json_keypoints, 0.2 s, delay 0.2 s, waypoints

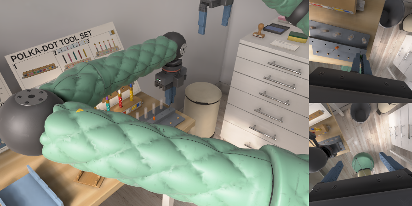R 636 -81 308, 0 0 -100, 0 -100 0, 110. L 661 83 67, 0 0 -100, 7 -100 0, 7. Camera 108 635 620, 61 -53 -59, -65 -76 1
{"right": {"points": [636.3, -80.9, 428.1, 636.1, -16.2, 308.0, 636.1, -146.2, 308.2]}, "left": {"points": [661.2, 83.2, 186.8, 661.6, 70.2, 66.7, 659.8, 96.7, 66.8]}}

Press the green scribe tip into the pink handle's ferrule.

{"right": {"points": [636.3, -80.5, 428.1, 636.2, -15.7, 308.0, 636.2, -145.7, 308.2]}, "left": {"points": [664.8, 95.2, 259.2, 666.1, 85.5, 139.2, 664.7, 105.4, 139.2]}}
